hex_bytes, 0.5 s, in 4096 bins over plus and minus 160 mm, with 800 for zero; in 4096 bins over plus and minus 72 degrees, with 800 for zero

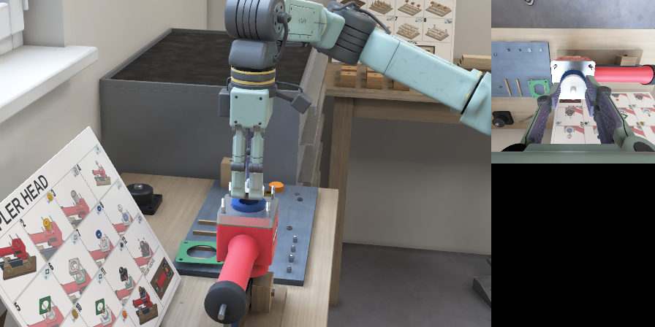R 17 419 1073, 0 100 0, -15 0 -99, 42. Base. Camera 628, 1 34 94, 100 -3 0

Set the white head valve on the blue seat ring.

7FA7F9830800800800BB6800800800
